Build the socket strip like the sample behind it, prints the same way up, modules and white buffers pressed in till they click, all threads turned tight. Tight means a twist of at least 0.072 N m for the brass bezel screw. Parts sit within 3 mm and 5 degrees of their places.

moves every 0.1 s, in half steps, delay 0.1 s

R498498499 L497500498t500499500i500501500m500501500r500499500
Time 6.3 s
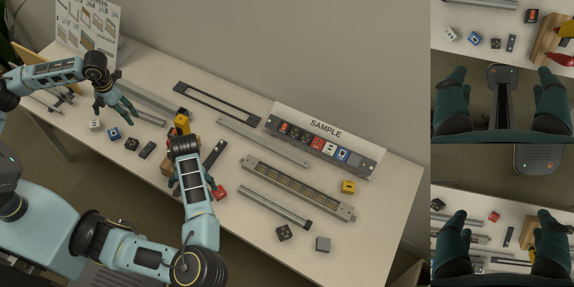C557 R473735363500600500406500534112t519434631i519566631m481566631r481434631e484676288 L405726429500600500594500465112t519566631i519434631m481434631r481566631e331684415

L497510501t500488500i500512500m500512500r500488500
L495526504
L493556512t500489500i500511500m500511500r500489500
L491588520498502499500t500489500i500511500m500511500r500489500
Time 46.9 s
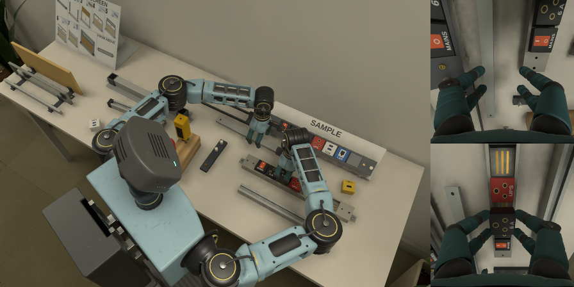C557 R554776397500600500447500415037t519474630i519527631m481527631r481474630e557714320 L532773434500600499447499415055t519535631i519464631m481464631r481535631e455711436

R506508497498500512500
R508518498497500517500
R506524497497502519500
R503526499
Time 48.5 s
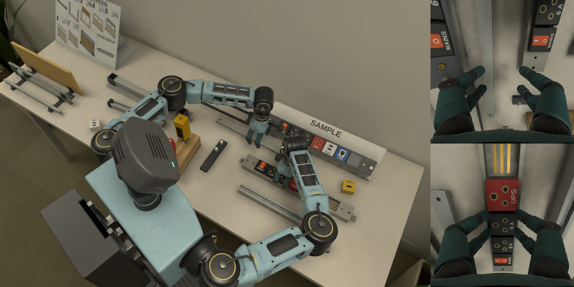C557 R554786396500600500447500415037t519474630i519527630m481527631r481474630e556719321 L531773434500600499447500416055t519535631i519464631m481464631r481535631e455711436

R499508497
R499500497
R499496497
R499494497
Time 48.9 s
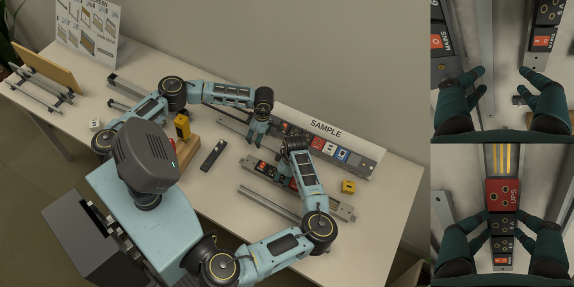C557 R554786396500600500447500415037t519474630i519527630m481527631r481474630e556719321 L532774434500600499447499416055t519535631i519464631m481464631r481535631e455711436

hold
hold
R499496497t500527489i500459479m500459479r500540479 L497498496
R499498497501500498500t500510498i500485496m500484496r500515496
Rt500499500i500501500m500501500r500499500
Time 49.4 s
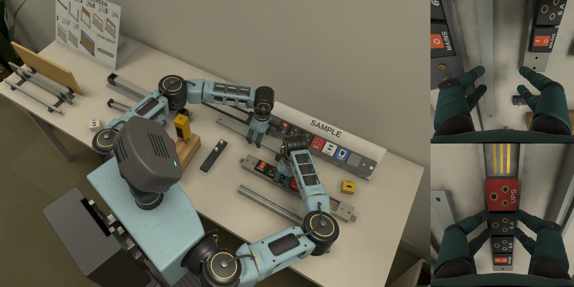C557 R554786396500600500447500415037t519474630i519527630m481527631r481474630e557718320 L532773434500600499447499415055t519535631i519464631m481464631r481535631e455711436

R499496497t500497500i500503500m500503500r500497500
R499486497t500496500i500505500m500505500r500496500
R499474497t500498500i500502500m500502500r500498500e503480504
R499452497t500494500i500506500m500507500r500493500e504472500
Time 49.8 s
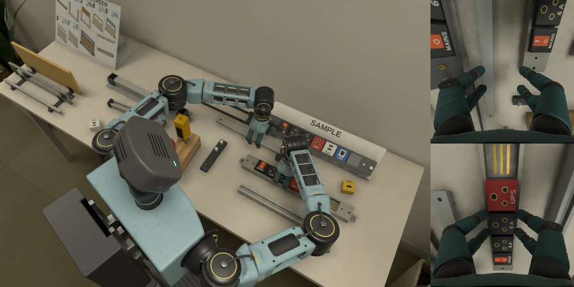C557 R555785396500600500447500415045t519470630i519531631m481531631r481470631e557718320 L532773434500600499447499415055t519535631i519464631m481464631r481535631e455711436

R500438496500502500500t500494501i500506500
R507442479500510500500
R517456457500522500500
R534476423500540500500t500499500
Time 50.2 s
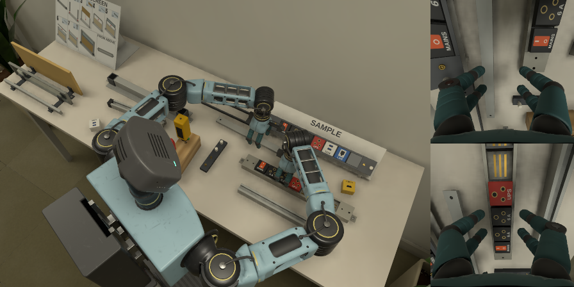C557 R555776395500600500444501417056t519464631i519536631m481536631r481464631e558713319 L532773434500600499447499415055t519535631i519464631m481464631r481535631e455711436

R546488393500558500500
R558496367500574500500
R565498351499586502500
R568500344499594502500
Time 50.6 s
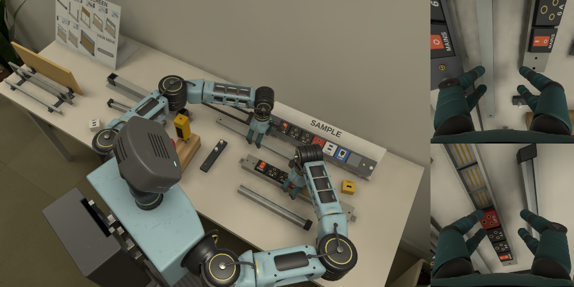C557 R561774381501600501425501434057t519463631i519537631m481536631r481464631e562712304 L532773434500600499447499415055t519535631i519464631m481464631r481535631e455711436

R568500341499596502500
R567500343497594501500
R564500348497586501500
R556502371497572501500
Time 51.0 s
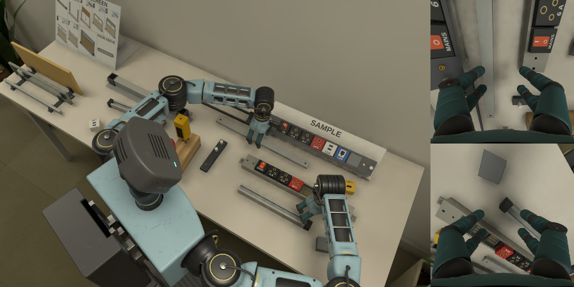C557 R572774355500600501402501481057t519463631i519537631m481537631r481464631e562711279 L532773434500600499447499415055t519535631i519464631m481464631r481535631e455711436

R544506396497558501500
R529518431498538499500
R515530460498522499500
R505536482
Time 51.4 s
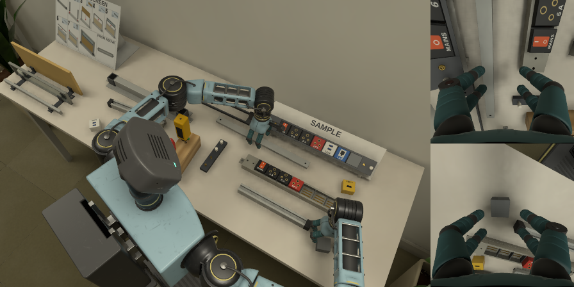C557 R581775336500600501402500518057t519463631i519537631m481537631r481464631e557711264 L532773434500600499447499415055t519535631i519464631m481464631r481535631e455711436

R499534493
R499522497
hold
hold
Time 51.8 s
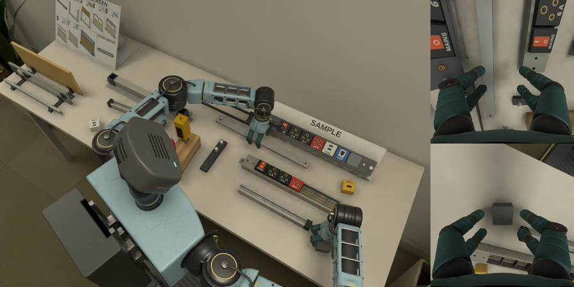C557 R581781334500600500402500520057t519463631i519537631m481537631r481464631e556712263 L532773434500600499447499415055t519535631i519464631m481464631r481535631e455711436

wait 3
R497498501
hold
hold
R496510503
R495522504500502500500
R495532504
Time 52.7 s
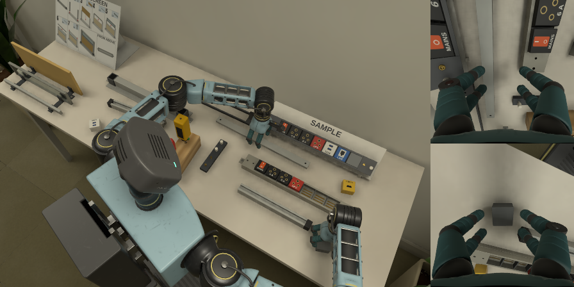C557 R581782335500600500402500520057t519463631i519537631m481537631r481464631e556712263 L532773434500600499447499415055t519535631i519464631m481464631r481535631e455711436

R496536503t500505500i500495500m500495500r500505500
R497530501
R497522501t500505500i500495500m500495500
Rt500505500i500495500m500495500r500505500
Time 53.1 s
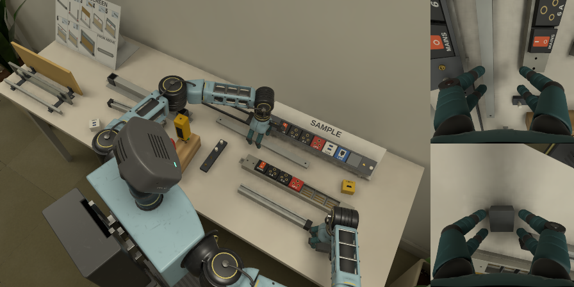C557 R581787335500600500402500521050t519467631i519533631m481533631r481467631e557714265 L532773434500600499447499415055t519535631i519464631m481464631r481535631e455711436

Rt500505500i500495500m500495500r500505500
Rt500505500i500495500m500495500
R497500498t500505500i500495500m500495500r500504500
Rt500501500i500499500m500499500r500501500e503492504
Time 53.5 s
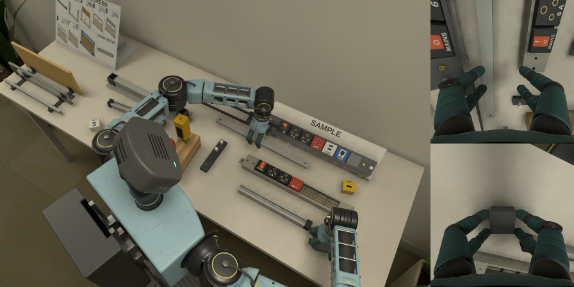C557 R581788335500600500402500521042t519472631i519529631m481529631r481471631e557714265 L532773434500600499447499415055t519535631i519464631m481464631r481535631e455711436

Rt500514496i500478494m500478493r500522494
Rt500528489i500459481m500459480r500541481
Rt500536482i500449468m500449467r500551468
hold
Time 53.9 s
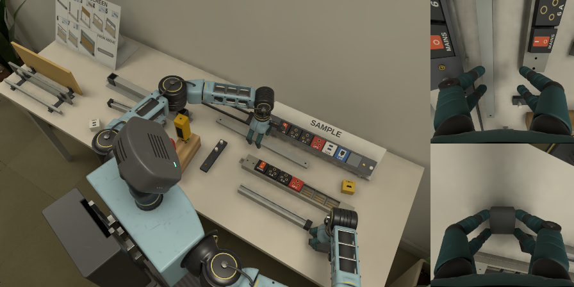C557 R581788335500600500402500521037t519474630i519528631m481527631r481473631e557713265 L532773434500600499447499415055t519535631i519464631m481464631r481535631e455711436

Ri500450467
R497492501
R497478501
R499456502
R499432502
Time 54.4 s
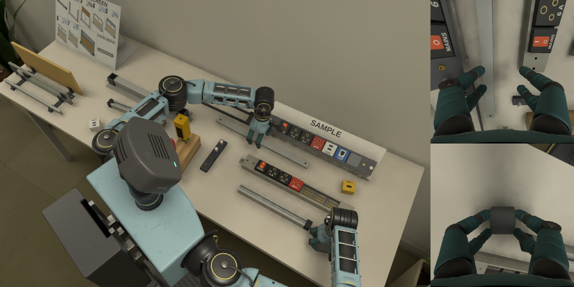C557 R581788335500600500402500521037t519475630i519528631m481527631r481474630e557713265 L532773434500600499447499415055t519535631i519464631m481464631r481535631e455711436

R501422510500490500500
R507432524499476502500
R517452553499450502500
R528474582499422502500
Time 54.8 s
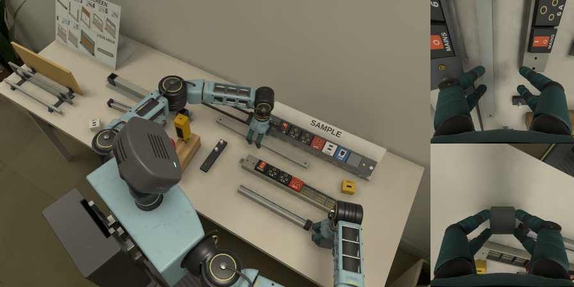C557 R582777336500600500401500517037t519475630i519528631m481527631r481474630e557710265 L532773434500600499447499415055t519535631i519464631m481464631r481535631e455711436

R538488608500396500500
R545496625501376498500
R546498628503372499500
R540498621503380499500
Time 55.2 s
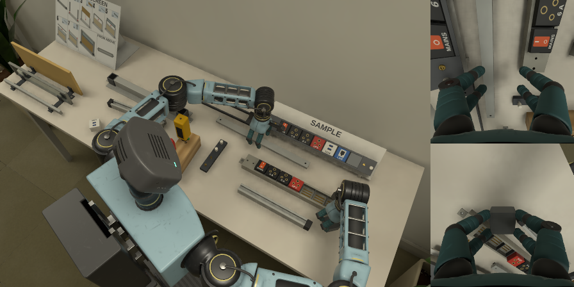C557 R588774351499600499406499467037t519475630i519527631m481527631r481474630e562711280 L532773434500600499447499415055t519535631i519464631m481464631r481535631e455711436

R531502597504404497500
R521510569502434497500
R513520539502460497500
R506528517
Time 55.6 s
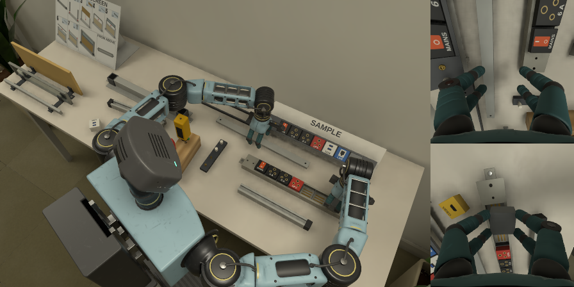C557 R594774369499600500440499420037t519475630i519527631m481527631r481474630e563712299 L532774434500600499447499415055t519535631i519464631m481464631r481535631e455711436

R502526505
hold
hold
hold
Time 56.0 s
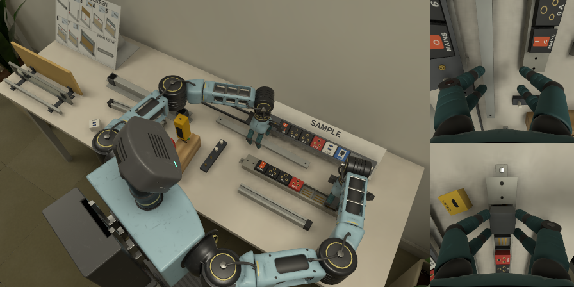C557 R595779371499600500447500415037t519475630i519527631m481527631r481474630e562714302 L532773434500600499447499415055t519535631i519464631m481464631r481535631e455711436

hold
R499502502499498511500
R501508503498498520500
R501514503498498520500
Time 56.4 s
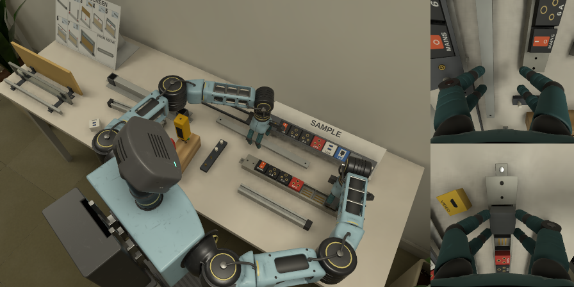C557 R595779371497600500447498415037t519475630i519527631m481527631r481474630e562714302 L532773434500600499447499415055t519535631i519464631m481464631r481535631e455711436

R501516503
R500514500499500502500t499533484
R501512498500500496500
R497514498502500485500
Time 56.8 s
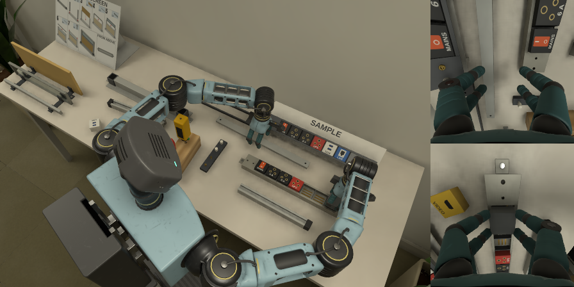C557 R595782371490600499448494415037t519475630i519527631m481527631r481474630e561716307 L532773434500600499447499415055t519535631i519464631m481464631r481535631e455711436

R492518498503500479500
R489524499502500480500
R492530498502500488500
R496534500
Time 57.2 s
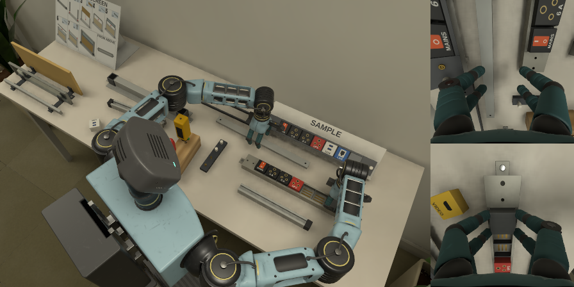C557 R595784371500600500448500415037t518475630i519527631m481527631r481474630e562716303 L532773434500600499447499415055t519535631i519464631m481464631r481535631e455711436

R497540498
R498538499
hold
R497522501
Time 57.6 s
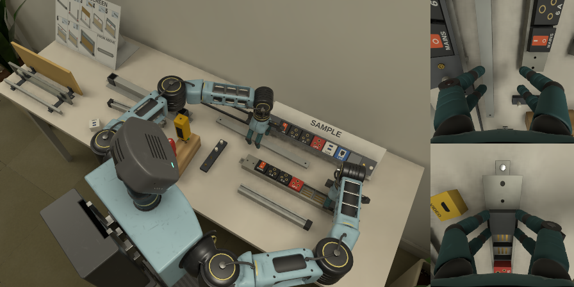C557 R595786371501600501448501415037t518474630i519527630m481527630r481474630e562717303 L531773434500600499446500416055t519535631i519464631m481464631r481535631e455711436

R497510501e501496503
R497502501
R496496500
R496496500
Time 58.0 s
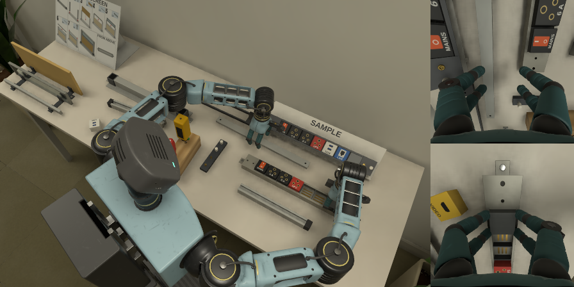C557 R595786371501600500448500415037t518474630i519527630m481527630r481474630e562717303 L532774434500600499446499416055t519535631i519464631m481464631r481535631e456711436

hold
R496496500
hold
hold
R497498501500500500500t500519494i500471489m500471489r500529489 L481498497t500502500i500499500m500499500r500502500
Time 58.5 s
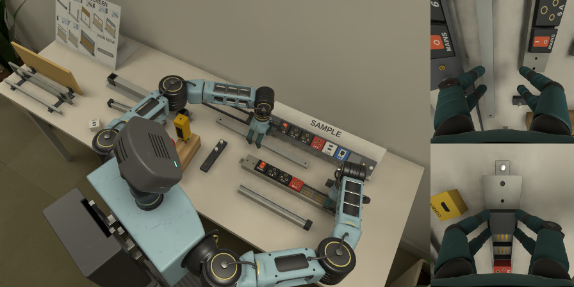C557 R595786371501600500448501415037t518474630i519527630m481527630r481474630e562716302 L532773434500600499447499415055t519535631i519464631m481464631r481535631e455711436

Rt500501500i500501500m500501500r500501500 L467498493503500499500
Rt500498500i500502500m500502500r500498500 L456498492
R496496500t500496500i500503500m500503500r500496500 L455500491
R496486500t500493500i500506500m500506500r500492500 L467500493500498500500
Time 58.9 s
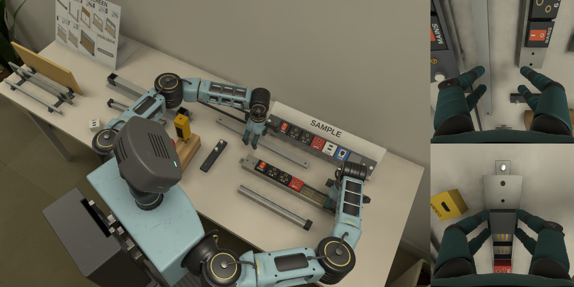C557 R595785371500600500448500415042t518472630i519530631m481530631r481472631e562716303 L527773433500600501447501415057t519537631i519464631m481463631r481537631e452711439

R496470500500500500500t500497500i500502500m500502500r500497500
R495448502t500494500i500506500m500506500r500493500
R490436506500498500500t500496501
R471442523500492500500t500496501r500496500
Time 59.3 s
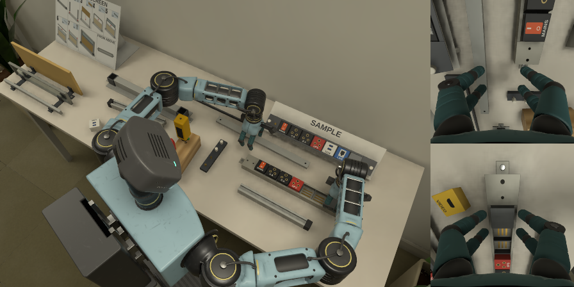C557 R594780371500600500448500415052t518466630i519534631m481534631r481466631e562715302 L524773433500600501447501415057t519537631i519464631m481463631r481537631e448710441

R449460543500488500500
R416478572500482500500
R391490593498478499500
R377494603500476500500
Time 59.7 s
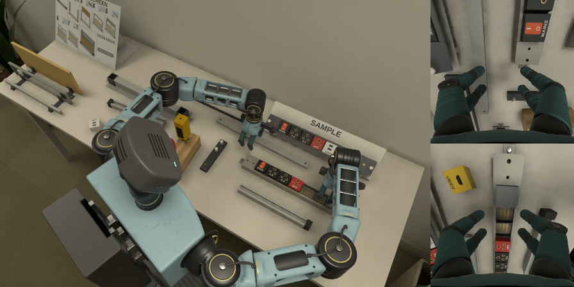C557 R586774379500600500454501411057t518463631i519537631m481536631r481463631e562712305 L524773432500600500447500415057t519537631i519464631m481463631r481537631e448710441

R381496599500476500500
R404498577500482500500
R433498554500486500500
R464498528
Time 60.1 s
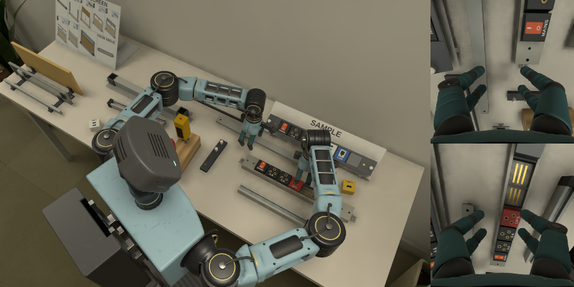C557 R570774393501600500464500407057t518463631i519537631m481536631r481463631e559712318 L524773433500600500447500415057t519537631i519464631m481463631r481537631e448710441

R483498511
R494498503502498501500
hold
R498500499
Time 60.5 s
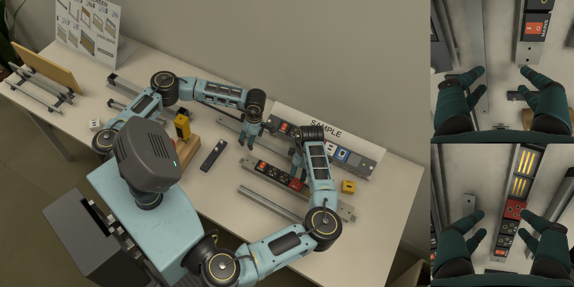C557 R565773397501600500468500405057t518463631i519537631m481536631r481463631e557712321 L524773433500600500447500415057t519537631i519464631m481463631r481537631e448710441

hold
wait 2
R500500496
hold
hold
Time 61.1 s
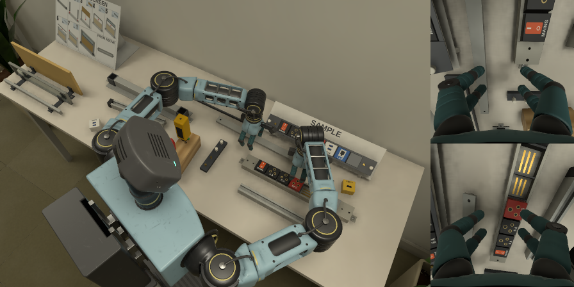C557 R565774397501600500468500405057t518463631i519537631m481536631r481463631e557712321 L524773433500600500447500415057t519537631i519464631m481463631r481537631e448710441

hold
hold
B500502503
B498506510
B496512522
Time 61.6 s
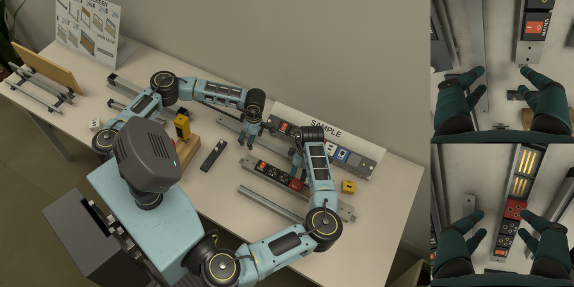C557 R565774397500600500468500405057t518463631i519537631m481536631r481463631e557713321 L524773433500600500447500415057t519537631i519464631m481463631r481537631e448710441

B495519534
B493526546
R495498502 B491531556
B489536564
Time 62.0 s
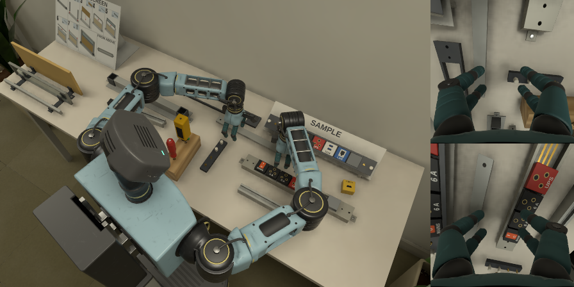C557 R549774415500600500479500402057t518463631i519537631m481536631r481463631e551712335 L504774446500600501457500410057t519537631i519464631m481463631r481537631e431710445

B488539571
B487542576
L497498498 B486544580
B485545582
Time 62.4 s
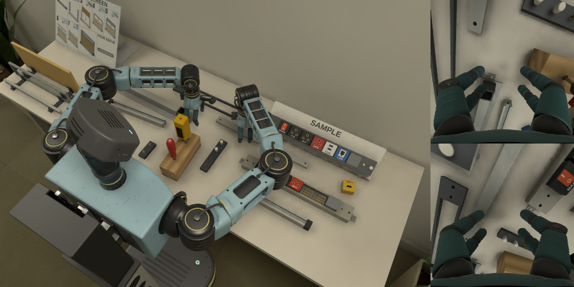C557 R513774444500600500499500400057t518463631i519537631m481536631r481463631e532712364 L462773464500600500477500403057t519537631i519464631m481463631r481537631e393710448

B485545582
R497498496500500500500 B486543580
B487541575
B488538569
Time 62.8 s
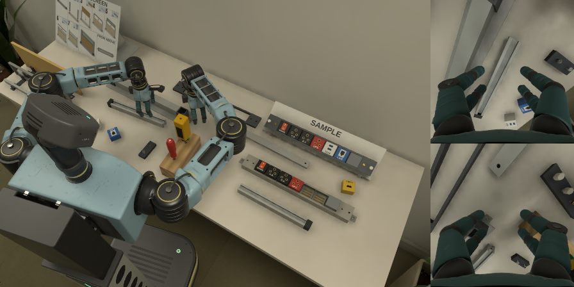C557 R465774466501600500523500403057t518463631i519537631m481536631r481463631e503712394 L412773474500600500500500400057t519537631i519464631m481463631r481537631e348710442

B490534561
B491529553
B493524543
B495518532
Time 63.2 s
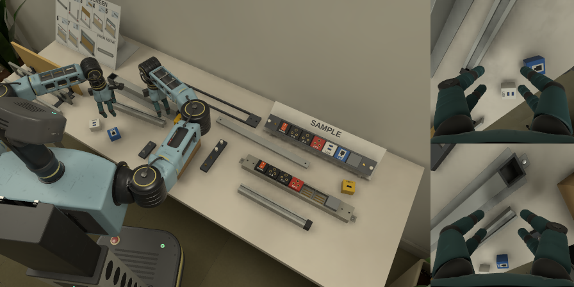C557 R429774474501600500539500408057t518463631i519537631m481536631r481463631e476713411 L374774474500600500517500401057t519537631i519464631m481463631r481537631e315710431

B498511519
hold
hold
hold
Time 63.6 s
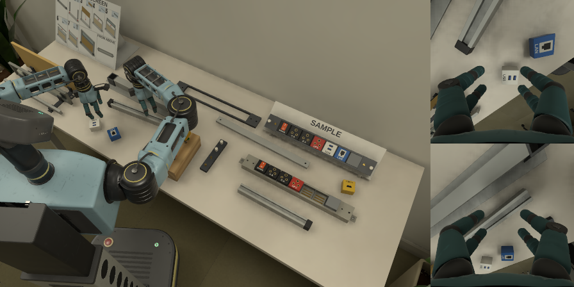C557 R418774476501600500543500410057t518463631i519537631m481536631r481463631e466713416 L364773473500600500522500402057t519537631i519464631m481463631r481537631e304710425

hold
hold
hold
hold
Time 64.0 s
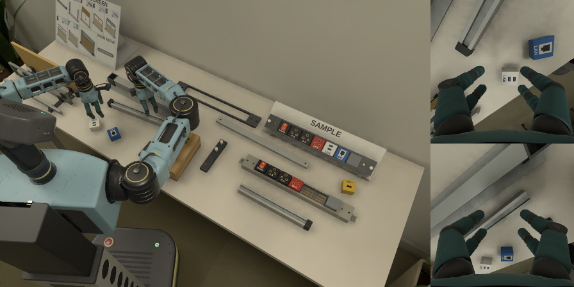C557 R419774476500600500543500410057t518463631i519537631m481536631r481463631e466713416 L365773473500600500522500402057t519537631i519464631m481463631r481537631e304710425

hold
L492500489
L482502479
L469506465500498500500
L463510459
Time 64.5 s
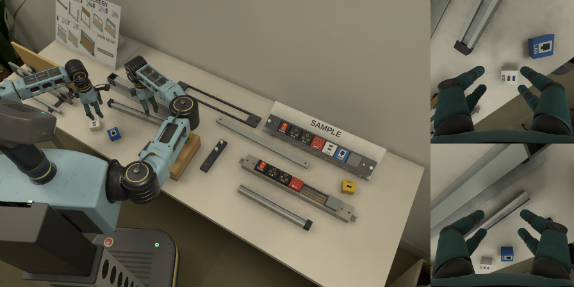C557 R419774476500600500543500410057t518463631i519537631m481536631r481463631e466713416 L364774472500600501522501402057t519537631i519464631m481463631r481537631e303710425

L469524465
L479534477
L491538488
L496532495
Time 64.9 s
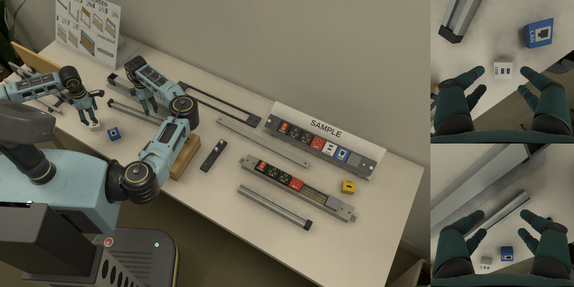C557 R419774476500600500543500410057t518463631i519537631m481536631r481463631e466713416 L359777466500600501522501403057t519537631i519464631m481463631r481537631e296712423

L499520497
hold
hold
hold
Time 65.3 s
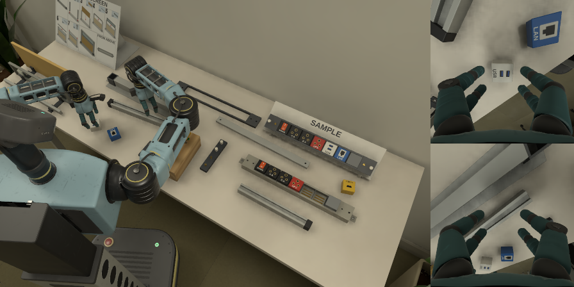C557 R419774476500600500543500410057t518463631i519537631m481536631r481463631e466713416 L358781466500600500523500403057t519537631i519464631m481463631r481537631e296713422

L499512497498498499500
L499522497
L499532497
L498534499t500495500i500505500m500505500r500495500
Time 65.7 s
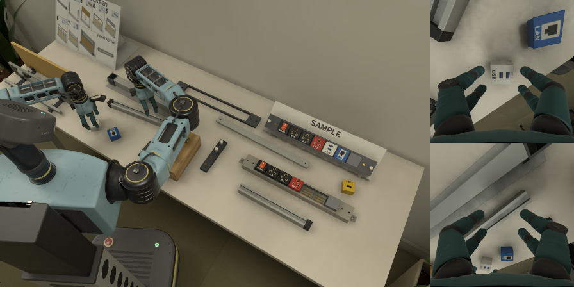C557 R419774476500600500543500410057t518463631i519537631m481536631r481463631e466713416 L358783466500600499523499403057t519537631i519464631m481463631r481537631e296714422

L499530497
L499522497t500495500i500505500m500505500r500495500
Lt500495500i500505500m500505500r500495500
Lt500495500i500505500m500505500r500495500
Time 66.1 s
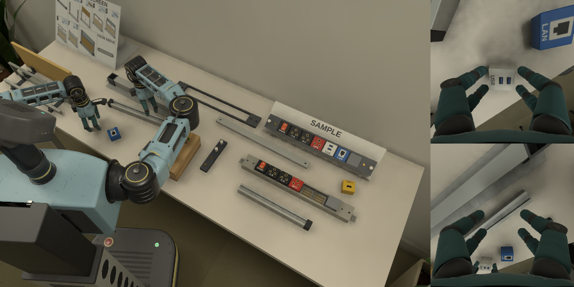C557 R419774476500600500543500410057t518463631i519537631m481536631r481463631e466713416 L358788466500600499523499403048t519532631i519468631m481468631r481532631e297716422

Lt500495500i500505500m500505500r500495500
L501500498t500495500i500505500m500505500r500496500
Lt500501500i500500499m500501500r500499500
Lt500486497i500521494m500521494r500480495
Lt500473489i500541481m500541481r500460482
Lt500463481i500552467m500552466r500449467
